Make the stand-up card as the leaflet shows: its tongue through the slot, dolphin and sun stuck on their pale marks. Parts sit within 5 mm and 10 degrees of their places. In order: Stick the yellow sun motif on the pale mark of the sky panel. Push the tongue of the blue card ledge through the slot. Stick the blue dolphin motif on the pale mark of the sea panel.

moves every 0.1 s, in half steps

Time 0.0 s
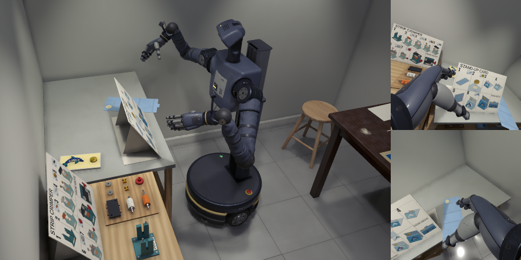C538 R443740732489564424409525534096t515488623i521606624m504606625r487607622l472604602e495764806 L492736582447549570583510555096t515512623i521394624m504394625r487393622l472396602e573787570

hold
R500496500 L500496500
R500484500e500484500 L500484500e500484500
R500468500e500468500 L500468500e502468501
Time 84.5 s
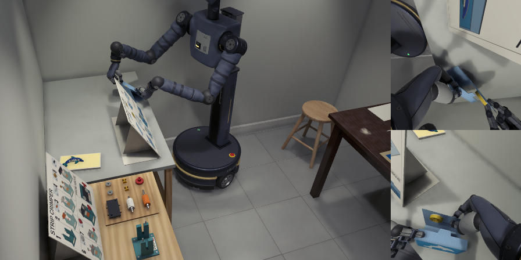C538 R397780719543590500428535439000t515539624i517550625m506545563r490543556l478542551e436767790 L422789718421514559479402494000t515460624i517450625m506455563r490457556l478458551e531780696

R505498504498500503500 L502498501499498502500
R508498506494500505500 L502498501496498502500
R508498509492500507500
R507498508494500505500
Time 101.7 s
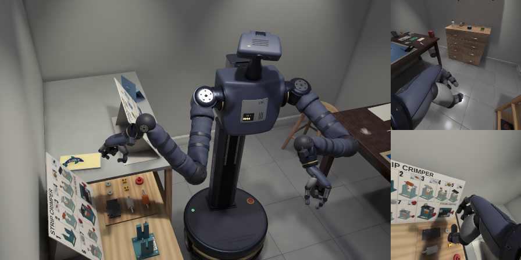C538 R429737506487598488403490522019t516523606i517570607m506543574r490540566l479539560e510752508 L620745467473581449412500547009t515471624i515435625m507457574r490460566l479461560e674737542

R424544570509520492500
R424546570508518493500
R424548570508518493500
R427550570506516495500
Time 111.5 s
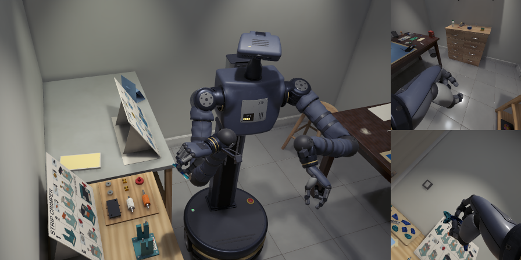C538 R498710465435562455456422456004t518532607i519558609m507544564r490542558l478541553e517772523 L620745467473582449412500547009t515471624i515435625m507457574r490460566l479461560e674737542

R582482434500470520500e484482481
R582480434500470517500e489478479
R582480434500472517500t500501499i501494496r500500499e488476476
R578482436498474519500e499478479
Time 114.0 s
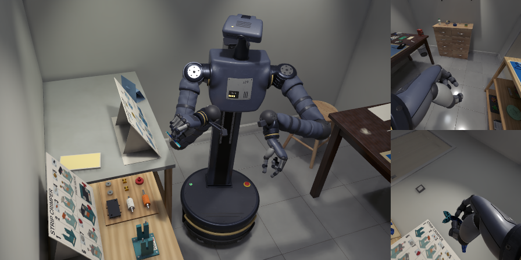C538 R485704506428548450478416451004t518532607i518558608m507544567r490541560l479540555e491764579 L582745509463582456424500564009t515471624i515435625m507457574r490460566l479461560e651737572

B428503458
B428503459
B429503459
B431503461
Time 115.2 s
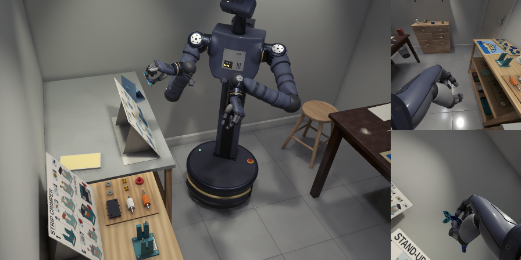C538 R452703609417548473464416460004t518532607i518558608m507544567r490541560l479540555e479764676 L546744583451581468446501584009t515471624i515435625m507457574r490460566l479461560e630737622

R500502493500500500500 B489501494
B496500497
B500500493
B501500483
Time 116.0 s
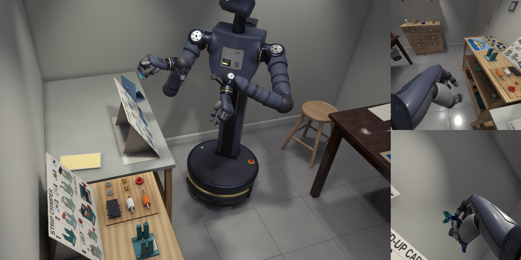C538 R440704625414548482460416464004t518532607i518558608m507544567r490541560l479540555e474764689 L530745589448581474456500590009t515471624i515435625m507457574r490460566l479461560e618737619

B500500442
B500500435
L498498503 B500500429
B500500425
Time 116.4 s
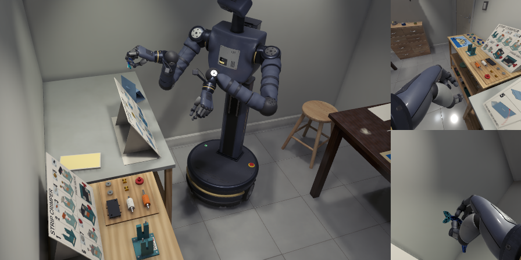C538 R422704651412548499454416472004t518532607i518558608m507544567r490541560l479540555e468764708 L504745599444582484474500596009t515471624i515435625m507457574r490460566l479461560e596737612

B500500422
B500501419
R500498503 B500501417
B500501416
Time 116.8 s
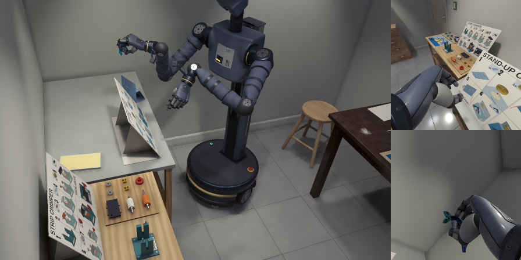C538 R406704689415548520449416484004t518532607i518558608m507544567r490541560l479540555e465764733 L474745619442582498497500600009t515471624i515435625m507457574r490460566l479461560e566737610

B500501417
B500501418
B500501421
B500501425
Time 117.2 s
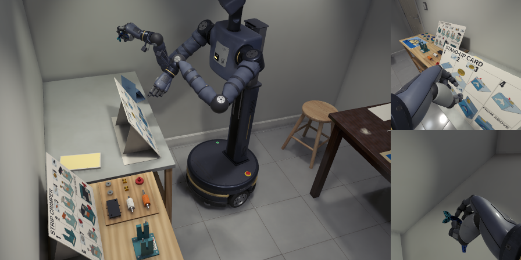C538 R401704731422548539446416497004t518532607i518558608m507544567r490541560l479540555e468764759 L449745646443582512521500598009t515471624i515435625m507457574r490460566l479461560e536737615

R501500498 B500501430
B501501435
B501501441
L501500498 B500501449
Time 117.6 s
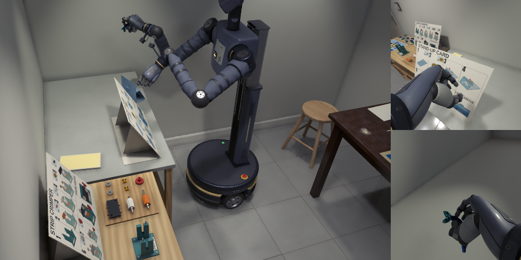C538 R403704764431548554447416507004t518532607i518558608m507544567r490541560l479540555e475764779 L434745672447582523540500592009t515471624i515435625m507457574r490460566l479461560e514737624

B500501457
R502498497 B501501466
L502500497 B501501474
B500501483
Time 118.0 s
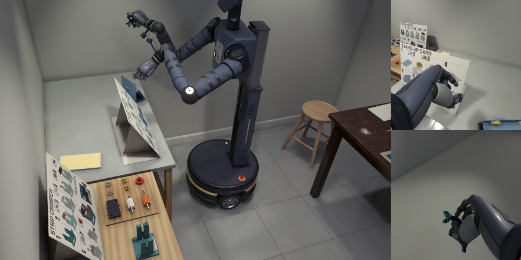C538 R408704781437548561448416513004t518532607i518558608m507544567r490541560l479540555e480764789 L429745687450582528549500587009t515471624i515435625m507457574r490460566l479461560e502737630

R498500496 L501500496
hold
hold
hold
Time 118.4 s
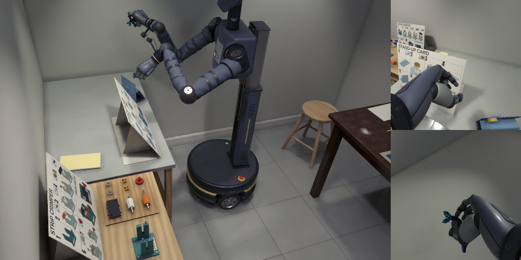C538 R408704783438548562448416514004t518532607i518558608m507544567r490541560l479540555e481764790 L428745688450581529551500586009t515471624i515435625m507457574r490460566l479461560e501737631

hold
hold
hold
hold
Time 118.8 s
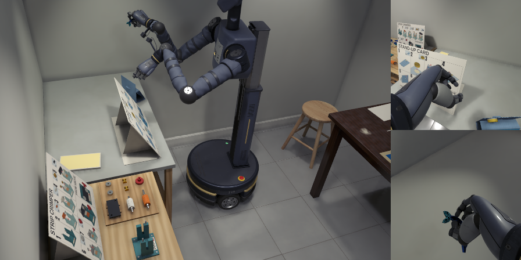C538 R408704783438548562448416514004t518532607i518558608m507544567r490541560l479540555e481764789 L428745688450582529550500586009t515471624i515435625m507457574r490460566l479461560e501737631

R509520492503490500500 L490508523500502497500t500508500i500493500 B500500500
R516542482507480500500 L480518550496504495500t500513500i500488500
R523562480509470502500 L471526571495506494500
R527570478510464503500 L470528580496506492500
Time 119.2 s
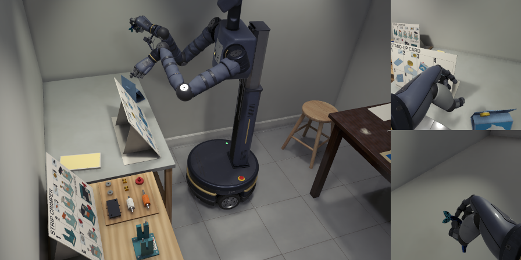C538 R411713779428545553447415500004t518532607i518558608m507544567r490541560l479540555e488771795 L423749698454584529553500585026t515482624i515424626m507457574r490460566l479461560e497738639

R529574472510462503500e578544572 L468530581496506492500e467494570
R530574467512462501500e579532578 L467530580496508492500e470490573
R529574469512462501500e581522579 L464532578496506492500e474492573
R527574471512462501500e581512579 L463536575496506495500
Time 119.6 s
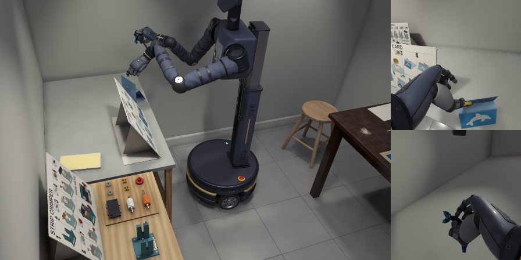C538 R417729771415540535452415479004t518532607i518558608m507544567r490541560l479540555e505778811 L416756715461588528557499582028t515484624i515423625m507457574r490460566l479461560e490736654

R527574471512462501500t498502498m500500501e578502576 L461538568498504496500
R527574471510462503500i501495498e573492573 L460540560e487490563
R527574471509462502500i501496498 L463538545500502500500e488482549
R527574471512462501500 L471530531e490478533
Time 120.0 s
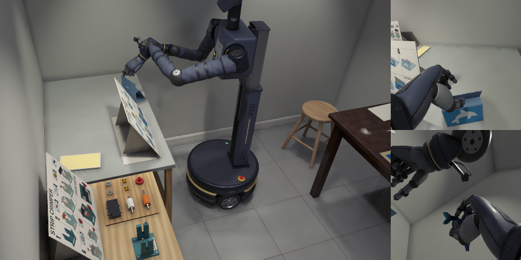C538 R423744765408536513462417460004t517532607i519558609m507544568r490541560l479540555e520777827 L408765727463589528559499581028t515484624i515423625m507457574r490460566l479461560e487734668

R526574469512462501500m500500499l500500499 L484516515e492480517
R525570471512464501500i501495497 L494506505e495484504
R520558477509470502500t500501499
R515540484507478500500i501496498 L498500499
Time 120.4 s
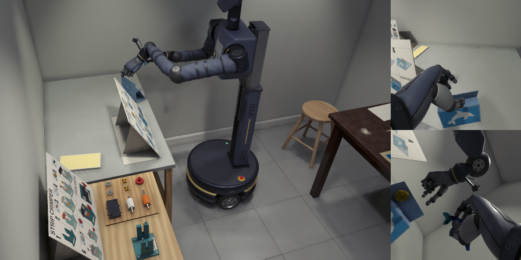C538 R427758758407535493474420446004t517532607i519558608m507544567r490541560l479540554e531776834 L406766728463588528559499581028t515484624i515423625m507457574r490460566l479461560e486731670

R507524490503488500500
R502510497m500500501l500500501 L500500500
R501502498500498500500
hold
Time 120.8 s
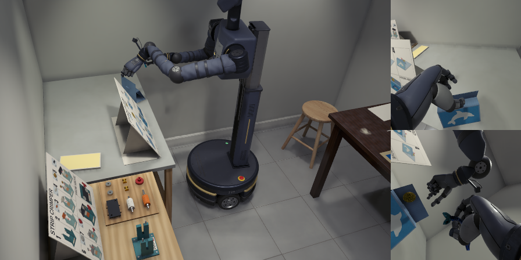C538 R428760757407535490476421444004t517532607i519558609m507544568r490541560l478540555e533776834 L406766728463588528559499581028t515484624i515423625m507457574r490460566l479461560e486731670

hold
hold
R502516491501492498500 L503516500t500494500i500505500e498498499
R504536481503484500500 L504530498e498496496
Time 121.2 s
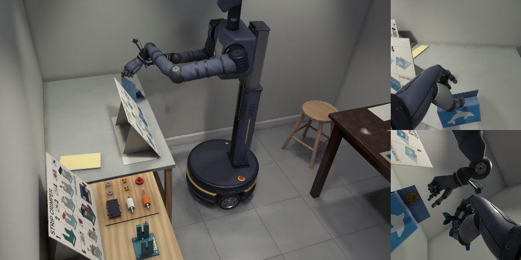C538 R429762756407535487478421443004t517532607i519558608m507544568r490541560l478540555e533776834 L407768728463588528559499581024t515481624i515426626m507457574r490460566l479461560e486731669

R506552472503476500500 L504536498i500505500e498490493
R508564466504470498500 L502534497t500496500i500505500e497492498
R508568463504468498500 L501532498t500497500i500505500e499498502
R508570463504468498500 L500528500t500496500i500505500
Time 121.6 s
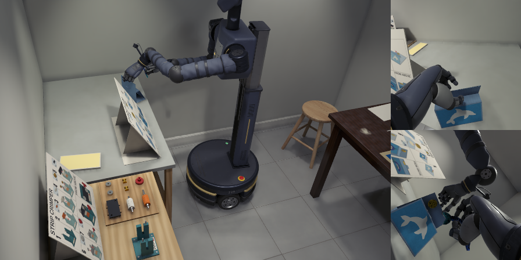C538 R430776748412537469490423437004t517532607i519558608m507544568r490541560l478540555e541783822 L407775728463588528559499581016t516476624i515432626m507457574r490460566l479461560e486730669

R503566462504468498500 L502518501t500496500i500506500
R496562462504468498500 L500506500t499496500i500505500
R483558462504470498500 Lt499496500i500506500
R472552464504472498500 Lt499496500i500506500
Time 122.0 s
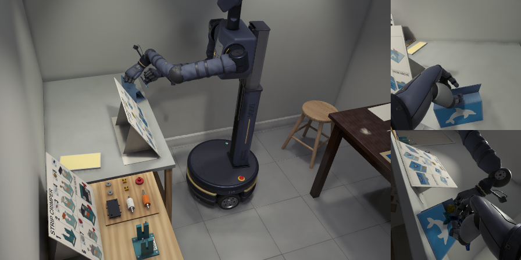C538 R429789739422539451504425434004t517532607i519558608m507544568r490541560l478540555e537787813 L407777728463588528559499581008t515471624i515439626m507457574r490460566l479461560e486731669

R470540470504478498500t500501499i500495497 Lt500496500i501506500
R474528478504484498500m500500499l501500499 Lt500496500i501506500
R487516488501490498500r500501499 Lt500496500i501506500
R494506495i501496498 Lt500495500i500506499
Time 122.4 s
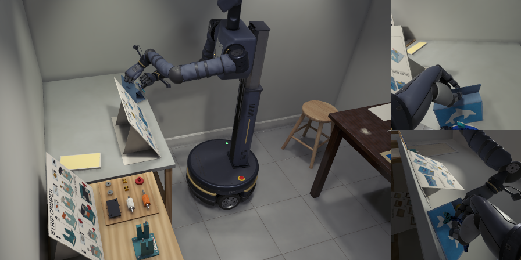C538 R425795735428540444510425434004t518531607i518558608m507544567r490542560l479540554e527787810 L407777728463588528559499581000t515466624i516446626m507457574r490460566l479461560e486730669

R498502499r500500501 Lt500495500
Rm500500501r500500501l500500501 Lt500495500
Lt500495500i500501500
Lt501495498i501505498m500500499
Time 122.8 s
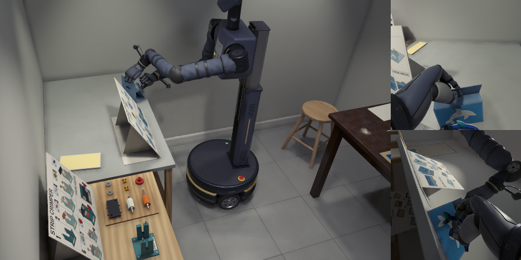C538 R425795735428540444510425434004t518532607i519558608m507544568r490542560l479540555e527787810 L407777728463588528559499581000t515462625i516448626m507457574r490460566l479461560e486730669

Lt501490496i502513495m500500497r500500497l500500498
Lt502485494i504518492l501500497
Li503516493m500500497r500500497
R497502498504496498500 Lt502484494m500500497r500500497l501499497
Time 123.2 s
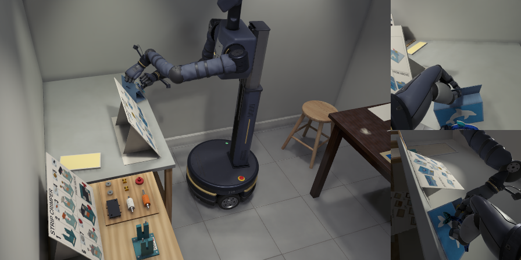C538 R425795735428540444510426434004t518532607i519558608m507544568r490542560l479540555e527787810 L407777728463588528559499581000t515461624i517451625m507457571r490460563l479461557e486730669

R494504495507490498500 Lm500500497r500500497
R492504494508488499500 Lm500500497r500500497l500500498
R492506494507488498500 Lm500500497r500500497l500500498
R493506492508488496500
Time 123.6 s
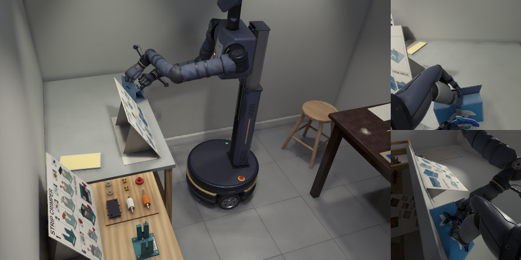C538 R423796733434545440515429431004t518532607i519558608m507544568r490542560l479540555e521784812 L407777728463588528559499581000t515461624i517450625m507457567r491460559l479460554e486730669

R492506494508488496500 Lm500500497r499499498l500499498
R492504494507490498500
R494504495507492498500
R497504498504494498500 Lm500499498r500499499l500499499
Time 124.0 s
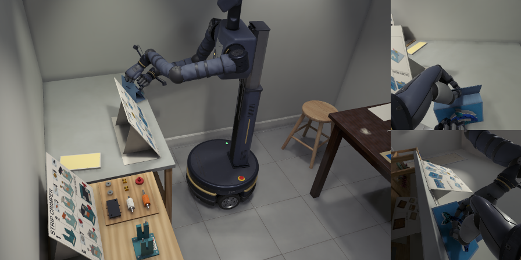C538 R422797732439549438518433428004t518532607i519558608m507544568r490542560l479540555e515782814 L407777728463588528559499581000t515461624i517450625m507457564r490459557l479459552e486730669

R498500499
hold
Lm500499499r500499499
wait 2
R495502496
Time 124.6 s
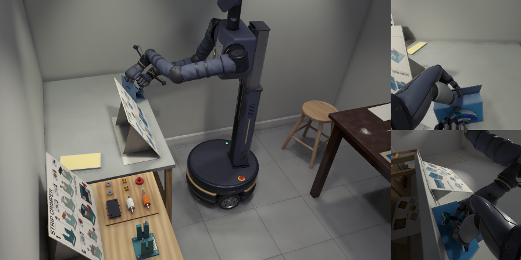C538 R422797732439549438519432429004t518532607i519558608m507544568r490542560l479540555e514782814 L407777728463588528559499581000t515461624i517450625m507455562r490458556l478459551e486730669

R493506492
R492506491
R492504491
hold
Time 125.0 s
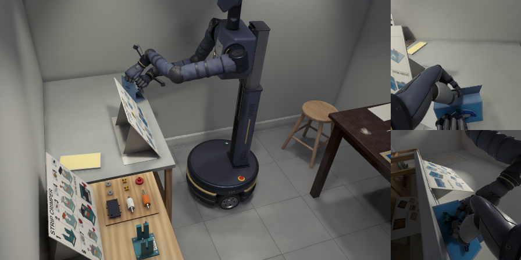C538 R420798730439549438519432429004t518532607i519558608m507544568r490542560l479540555e513782811 L407777728463588528559499581000t515461624i517450625m507455562r490458556l478459551e486730669

hold
R500502500
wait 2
Rt500501500i500498499 Lt501492497i501508497
R502502501t500499500i500499500 Lt499500500i500501500
R502500501t500498500i500501500 Lt500502500i500499500
R503500502t500496500i500503499 Lt500503500i500498500
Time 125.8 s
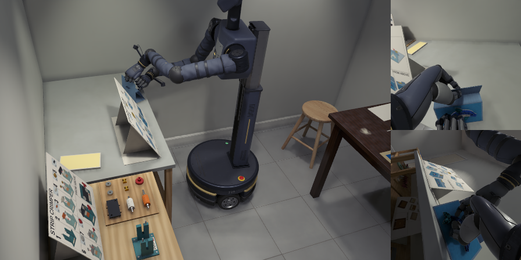C538 R420798730439549438519433429006t517530607i519559608m507544568r490542560l479540555e513782812 L407777728463588528559499581000t515463624i517449625m507455562r490458556l478459551e486730669

R503498502t500496500i500504499 Lt501503500i500496500
R505496504t499493500i499510500m500500502r500500501l500500501 L500494500t501508500i499489500m500500502r500501502l500501502
R516486515t498486503i498517500m500499504r500499503l500499502e515502516 L500468500t500515500i498481500m500503504r500503503l500501504
R529478527t497485509i497519507m500499504r500498503l501499503e527498533 L501438498t500520500i499477500m500501505r500501506l500501503
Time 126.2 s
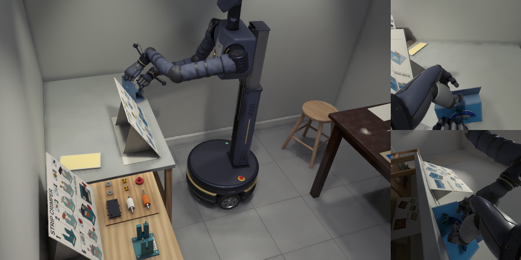C538 R423797733439549438518433428025t516518609i517573608m507543571r490541562l478539556e514782813 L407773728463588528559499581014t515475624i515434625m507457565r490460559l478460554e486729669

R543468540t497488507m500500503r500499503e538492549 L503416500t500514500i499483500m500501507r500501504l501502503
R551462546t499494504i499508506m500500502l500500502e545486557 L502408501m500500506r500500503l501502503e488432496
R554462548t500497501r500500502e547484558 L500418500m500500506r500500502e491434498
R549464545t500499501m500500501l500500501e546482552 L498438499t500501500r500500502e494454501
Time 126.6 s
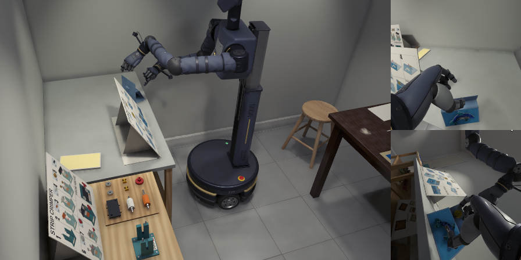C538 R433789743439549438518433428040t515509615i515585616m507543573r490540565l478539559e523779825 L407755728463588528559499581031t515485624i515421625m507457573r490460563l479462557e484718667

R539470535t501500501e537484541 L501466498r500500502l500500502
R529478525e527486528 L500486500r500500502
R516488515e514492515 L498498499
Re506498505 Lr500500501l500499501
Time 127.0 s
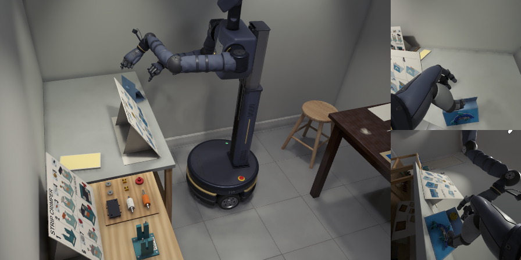C538 R438785747439549438518433429039t515510616i515585616m507543574r490540566l479539559e530776832 L407752728463588528559499581032t515486624i515421625m507456574r490460565l479462559e483715667

R502500501 L500500500
hold
hold
hold
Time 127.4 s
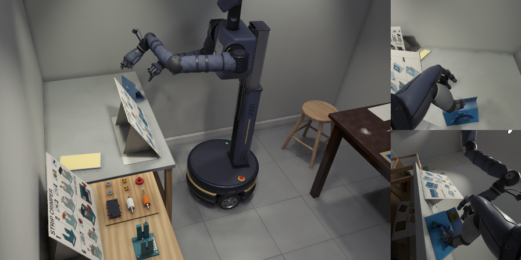C538 R438785748439549438519432429039t516510616i515585616m507543574r490540566l479539559e530776832 L407752728463588528559499581032t515486624i515421625m507456574r490460566l478461560e483715667

hold
hold
hold
hold
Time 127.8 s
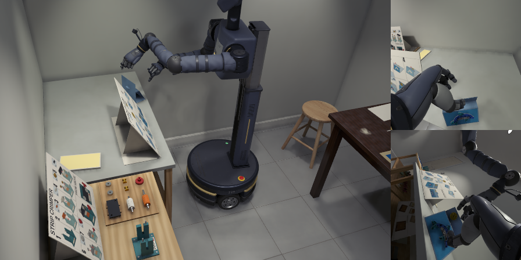C538 R438785748439549438519432429039t516510616i515585616m507543574r490540566l479539559e530776832 L407752728463588528559499581032t515486624i515421625m507456574r490460566l478461560e483715667

done
